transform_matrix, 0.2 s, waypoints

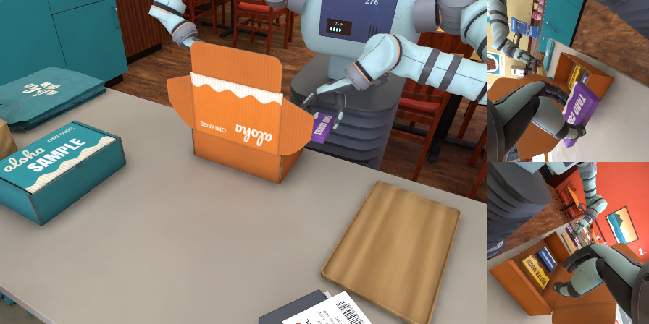R 391 -274 975, 20 18 -96, -6 98 17, 30, tips 12 18 104, 17 61 105, 3 61 105. L 386 18 935, 44 -1 -90, 1 100 0, 49, tips 13 -9 104, 18 -69 105, 4 -70 105. Base. Camera 1125 189 1373, -71 -36 -60, -46 89 1
right matrix: -0.977 -0.060 0.203 0.391 -0.024 0.984 0.176 -0.274 -0.210 0.167 -0.963 0.975; gripper: 0.030; thumb: 0.012 0.018 0.104; index: 0.017 0.061 0.105; middle: 0.003 0.061 0.105
left matrix: -0.897 0.012 0.442 0.386 0.011 1.000 -0.005 0.018 -0.442 0.000 -0.897 0.935; gripper: 0.049; thumb: 0.013 -0.009 0.104; index: 0.018 -0.069 0.105; middle: 0.004 -0.070 0.105
base: 0.000 0.000 0.000

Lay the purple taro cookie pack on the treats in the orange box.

right matrix: -0.977 -0.061 0.204 0.391 -0.024 0.984 0.177 -0.274 -0.211 0.168 -0.963 0.975; thumb: 0.013 0.019 0.104; index: 0.017 0.060 0.105
left matrix: -0.898 0.014 0.439 0.388 0.011 1.000 -0.009 -0.040 -0.439 -0.004 -0.898 0.933; gripper: 0.034; thumb: 0.014 -0.026 0.102; index: 0.018 -0.057 0.104; middle: 0.004 -0.064 0.104
